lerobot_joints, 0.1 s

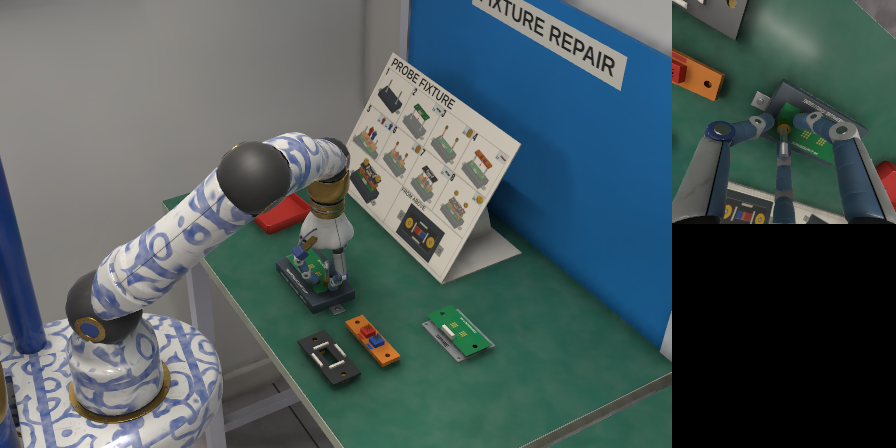R joints 34 42 67 112 -45 59 -44, 460 116 53, -1 0 -100, -14 99 0, 27, tips 0 -22 146, 18 11 147, -19 11 146. Torso joints 498. Base. Camera -8 -1093 1131, 30 75 -60, 93 -37 0
{"j1.pos": 34.3, "j2.pos": 41.7, "j3.pos": 67.0, "j4.pos": 112.0, "j5.pos": -45.2, "j6.pos": 58.9, "j7.pos": -44.0, "grip.pos": 19, "thumb_x.pos": 0.0, "thumb_y.pos": -21.7, "thumb_z.pos": 146.4, "index_x.pos": 18.3, "index_y.pos": 10.5, "index_z.pos": 146.8, "middle_x.pos": -18.8, "middle_y.pos": 10.8, "middle_z.pos": 146.4, "t1.pos": 498.4, "forward.pos": 0.0, "left.pos": 0.0, "turn_left.pos": 0.0}

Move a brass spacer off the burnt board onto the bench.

{"j1.pos": 34.4, "j2.pos": 41.9, "j3.pos": 67.2, "j4.pos": 112.3, "j5.pos": -45.7, "j6.pos": 58.7, "j7.pos": -43.5, "grip.pos": 19, "thumb_x.pos": 0.0, "thumb_y.pos": -21.3, "thumb_z.pos": 146.0, "index_x.pos": 18.7, "index_y.pos": 10.6, "index_z.pos": 146.9, "middle_x.pos": -19.5, "middle_y.pos": 10.9, "middle_z.pos": 147.0, "t1.pos": 498.0, "forward.pos": 0.1, "left.pos": 0.1, "turn_left.pos": 0.0}
